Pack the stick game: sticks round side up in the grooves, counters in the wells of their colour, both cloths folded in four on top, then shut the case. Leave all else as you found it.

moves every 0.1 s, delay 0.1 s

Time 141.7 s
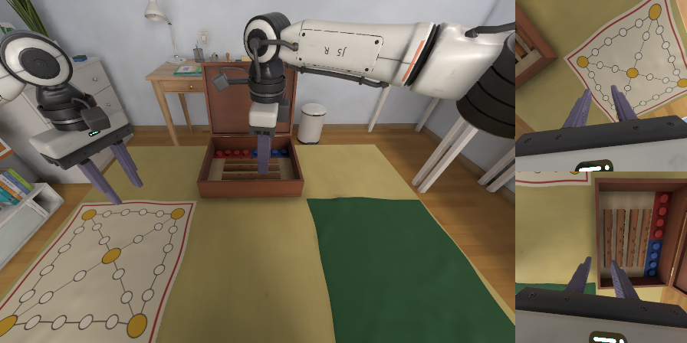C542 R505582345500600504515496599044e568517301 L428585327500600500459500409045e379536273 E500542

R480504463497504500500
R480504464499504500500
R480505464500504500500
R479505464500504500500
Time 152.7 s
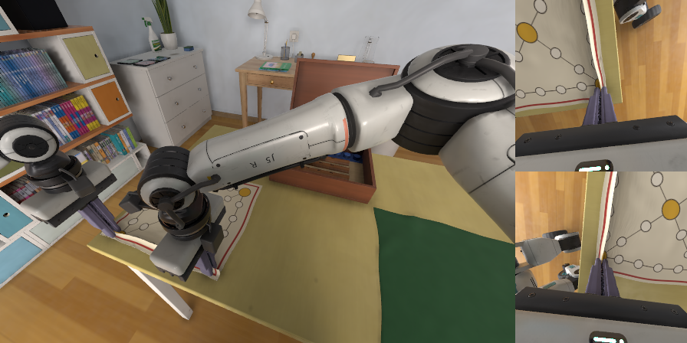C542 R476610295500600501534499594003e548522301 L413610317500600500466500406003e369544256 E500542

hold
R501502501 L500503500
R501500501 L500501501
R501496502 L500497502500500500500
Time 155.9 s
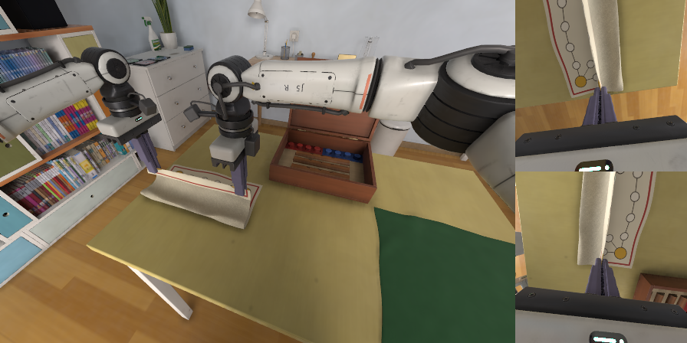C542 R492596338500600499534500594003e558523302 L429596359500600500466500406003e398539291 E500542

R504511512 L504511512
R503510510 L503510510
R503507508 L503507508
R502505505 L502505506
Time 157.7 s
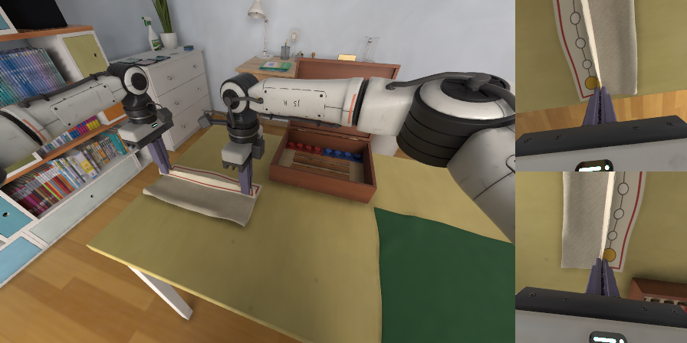C542 R494603345500600500534500594003e557529303 L431604366500600500466500406003e405542295 E500542

R500502501 L500501501
hold
hold
hold
R500500500500500500540 L500500500499500500540
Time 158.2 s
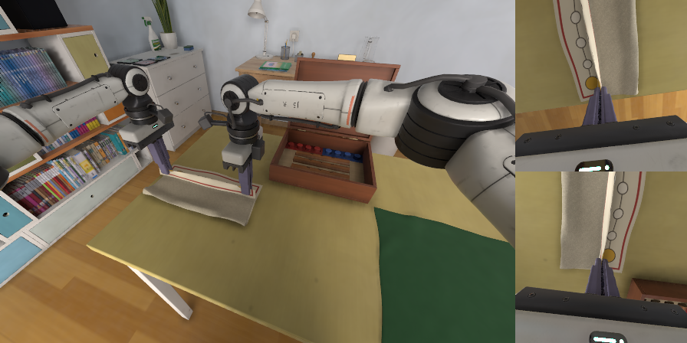C542 R494604345500600500534500594003e556529303 L431604366500600500466500406003e405542296 E500542

R500500500500500500540 L500500500499500500540
R500500500500500500540 L500500500500500500540
R500500500500500500540 L500500500501500500540
hold
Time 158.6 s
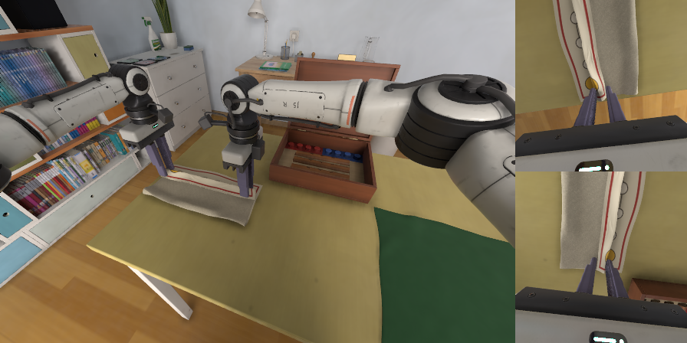C542 R494604345500600500534500594032e556529303 L431604366500600499466499406032e406542296 E500542

hold
hold
hold
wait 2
R501500501 L501500502
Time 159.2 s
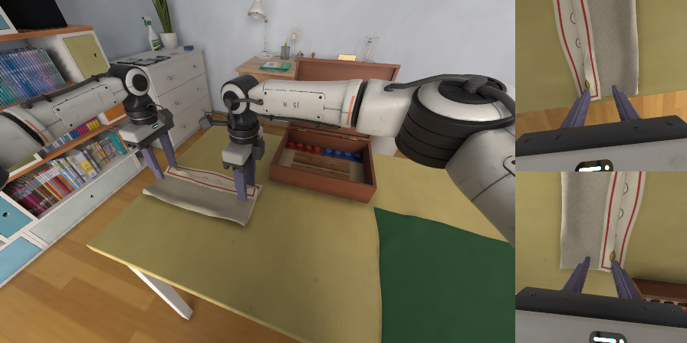C542 R494604345500600500534500594050e556529303 L431604366500600500466500406050e405542296 E500542

R501501503 L502501504
R501501506500499500500 L503501506
R501502506 L504501508
R502503506 L503502508
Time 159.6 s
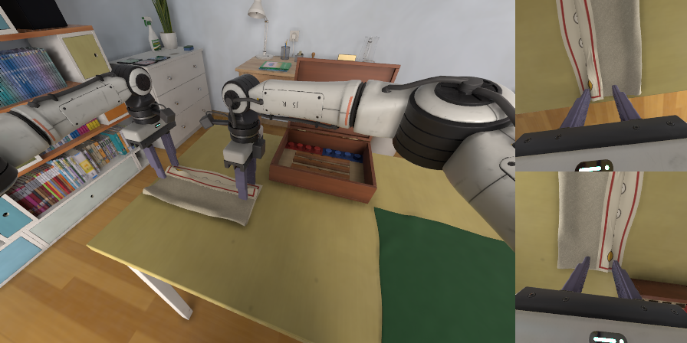C542 R495604347500600500534500594050e556529303 L432604368500600500466500406050e407542297 E500542

R502505505 L503504507
R501506503 L502506504
R500507501 L502508503
R500506501 L500507502
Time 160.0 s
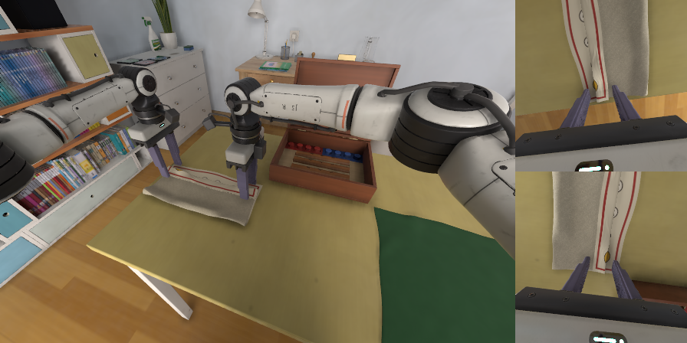C542 R495607348500600500533500594050e555531304 L433606370500600500466500406050e412543298 E500542

R500505501 L500506501
hold
hold
hold
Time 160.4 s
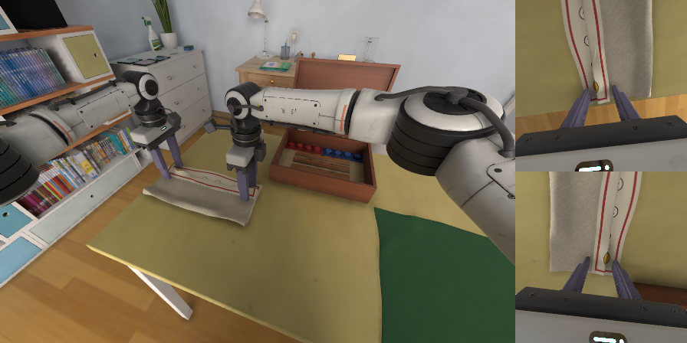C542 R495608349500600500533500594050e555532304 L433608371500600500466500406050e412544299 E500542

R500500500
R500501500 L500501500
R500502500
R500503500
hold
R500502500
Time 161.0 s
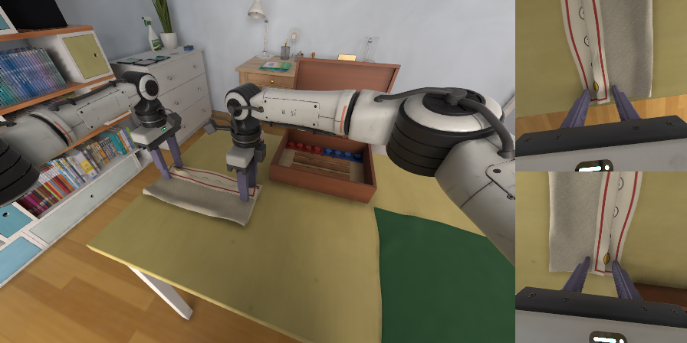C542 R495609349500600500533500594050e555532304 L433608371500600500466500406050e412544299 E500542

R500502500 L500501499
R500503500
hold
hold
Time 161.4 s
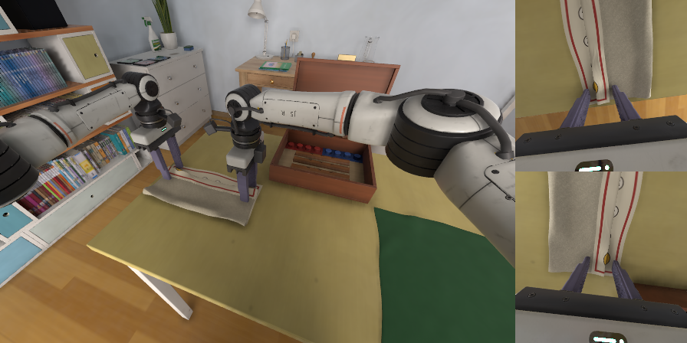C542 R495609349500600500533500594050e555533304 L433609371500600500466500406050e412544299 E500542

L500501501
hold
L500502500
L500502500
hold
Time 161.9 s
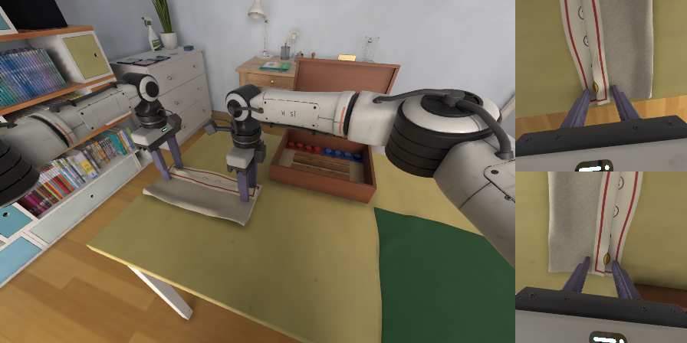C542 R495609349500600500534500594050e555533304 L433609371500600500466500406050e412544299 E500542

L500502500
hold
hold
L500503500
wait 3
R500501500 L500501500
R500500500 L500500500
L500500500500500500500
hold
R500500500
hold
L500500501
R501500502 L501500503
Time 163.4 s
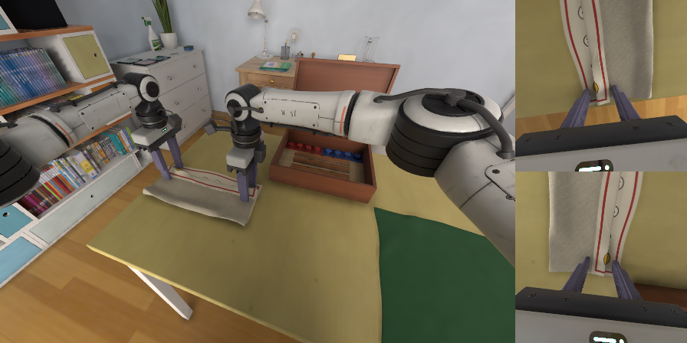C542 R495609349500600500533500594050e555533304 L433609371500600500466500406050e412544299 E500542

R501500504 L502500504
R502501505 L502500505
R502500506 L501500506
R502500506 L502500506
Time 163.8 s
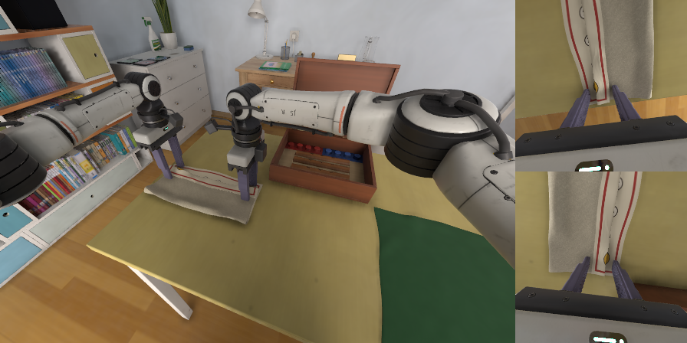C542 R496609350500600500533500594050e554533304 L434609372500600500466500406050e415544300 E500542

R501501505 L503500506
R502500505 L502500505
R502500505 L502500505
R501500504
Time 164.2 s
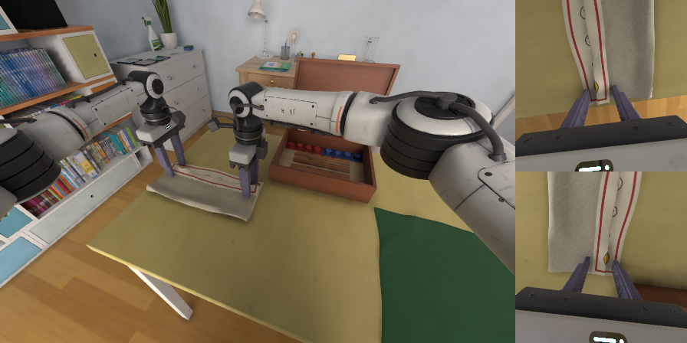C542 R497609352500600500533500594050e553534304 L435609374500600500466500406050e419544301 E500542

hold
hold
R500499500 L499499500
R500497500 L500497501
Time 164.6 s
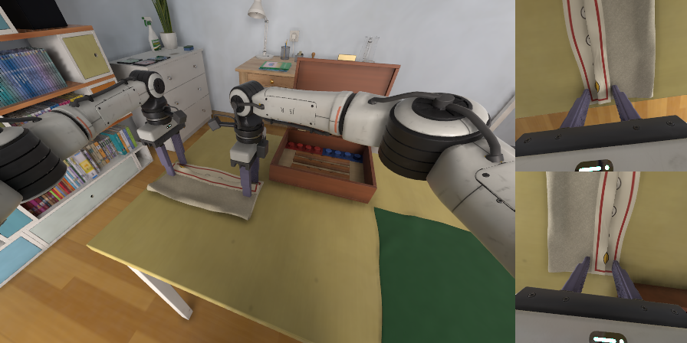C542 R497609353500600500533500594050e553534304 L435609375500600500466500406050e420543302 E500542

R500494500 L500494501
R500492500500500500493 L500491500500500500493
R500491498 L499490497
R499491496501500500500 L498491495
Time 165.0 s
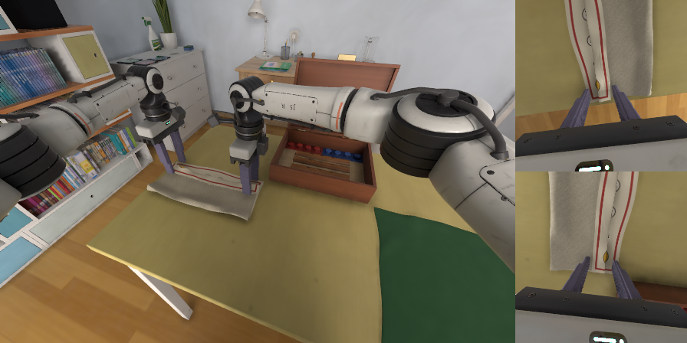C542 R497606353500600500533500594050e553533304 L435606375500600500466500406050e421542302 E500542

R497494493 L497495493501500500500
R497497491501500500500 L496498491501500499500
R497499490502500499500 L496500489501500499500
R497500490 L497500489501500499500
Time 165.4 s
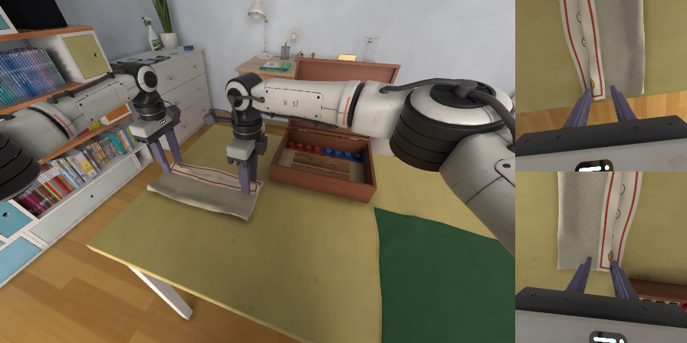C542 R496604350500600502533498594043e555530303 L433604372500600501466501406043e414542299 E500542

R496500489501501500500 L496500489501500499500
R496500490501501500500 L496501489501500499500
R497502491 L497503490
R497505492501500500500 L497505492
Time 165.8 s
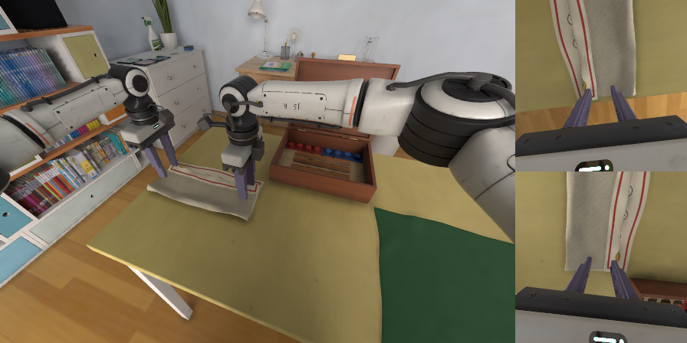C542 R494604345501600504534496594043e557528303 L432604367501600504466504406043e405544295 E500542

R498508495 L498507495501500500500
R499509498 L499508498
R500507500 L500507500
R500504500 L500505500
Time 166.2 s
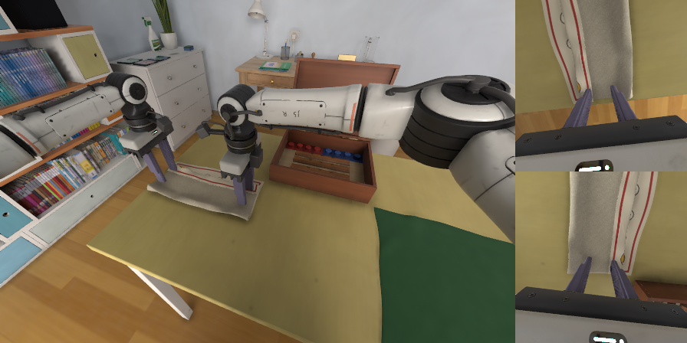C542 R494607344501600505534495594043e558529304 L431607365501600505466505406043e401545293 E500542

R500502500
hold
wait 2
R500500500 L500501500
R500502500 L500502501
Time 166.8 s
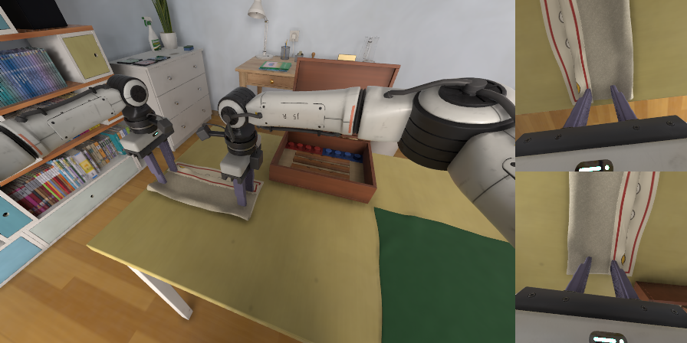C542 R494608344501600505534495594043e558530304 L431608365501600505466505406043e401546293 E500542

R500504500 L500503500
R500504500 L501503500
R500504501 L500503500
L500504500
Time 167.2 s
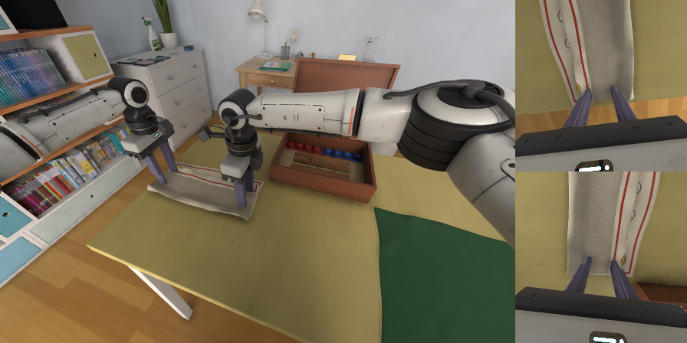C542 R494609344501600505534495594043e558530304 L431609365501600505466505406043e401546293 E500542

hold
hold
L500504500
hold
hold
R500503500
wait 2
R500503501500500499504 L500504500500500499504
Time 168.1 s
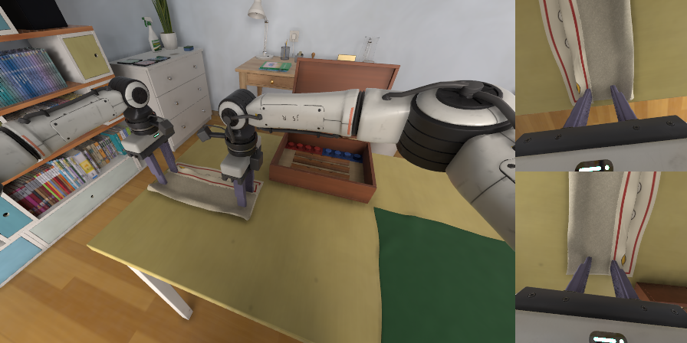C542 R493609344501600505534495594043e557531304 L431609366501600504466504406043e402546294 E500542

L501504501
R500504502500500500508 L501504502499500500508
R501504503 L501504502
R501503502500500500504 L501504502500500500504
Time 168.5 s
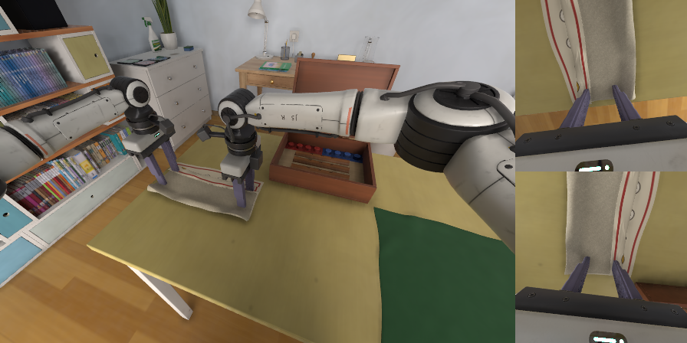C542 R494609344501600504534496594051e557531304 L431609366501600503466504406051e402546294 E500542

R501503503
R501504502500500500504 L500504502500500500504
R501504503 L501504503
R501504503500500500504 L501504503500500500504
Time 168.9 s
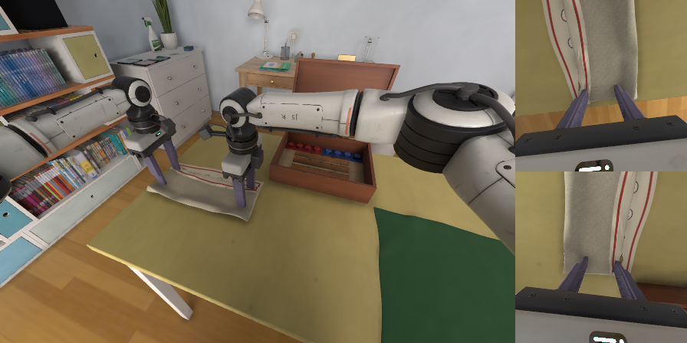C542 R494609345501600503534497594059e557531304 L432609367501600503466503406059e404546295 E500542

R501504503 L501504503
R501504503500500500504 L500504503500500499504
L500504503
R501504503501500499504 L500505503500500500505
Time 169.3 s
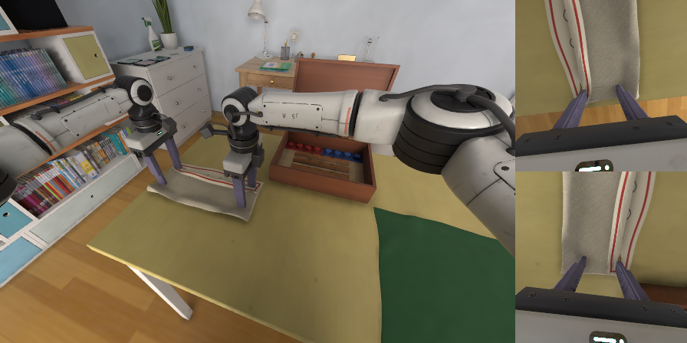C542 R494609346500600503534498594067e557532304 L432609368501600503466503406066e405546296 E500542

R501504504501500499500 L501505503
R501504503500500500504 L500505502500500500504
R501504504 L501504503
R501504503501500500504 L500505503500500500504
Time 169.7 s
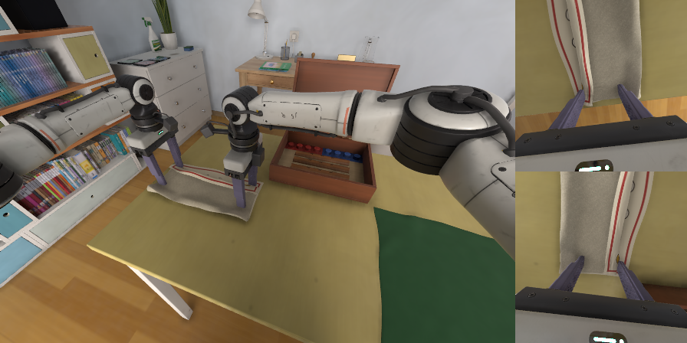C542 R494609347500600502534498594075e556532304 L432609369501600502466502406075e407546296 E500542

R501504504 L500504503
R501504503 L500504503
hold
hold
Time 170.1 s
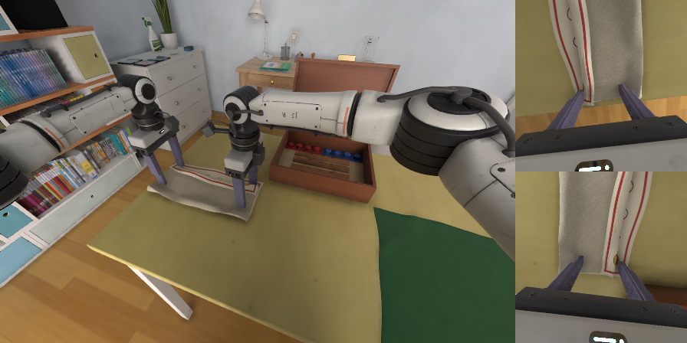C542 R495609348500600502534498594080e556532304 L433609369500600502466502406079e408546297 E500542

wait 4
R501503502 L500503501
R501502502 L500502501
R501500502 L500500501
R501497502 L500497501
R501493502 L500494500
R500490501 L500491500
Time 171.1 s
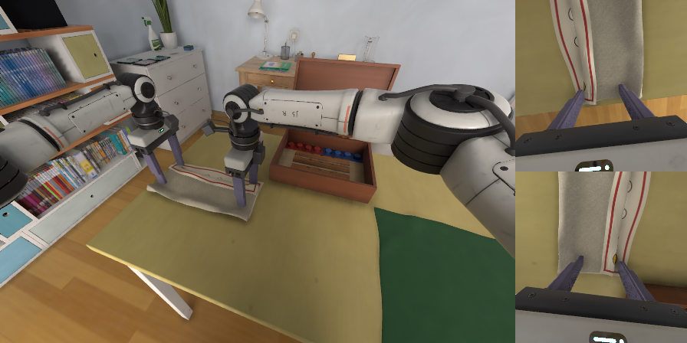C542 R495608348500600503534497594079e556532304 L433608369500600502466502406079e408545297 E500542

R499489500 L500490500
R499489499500500500460 L501490500500500500460
R496491498500500499460 L503491498500500500460
R493493497499500499460 L505492496500500500460
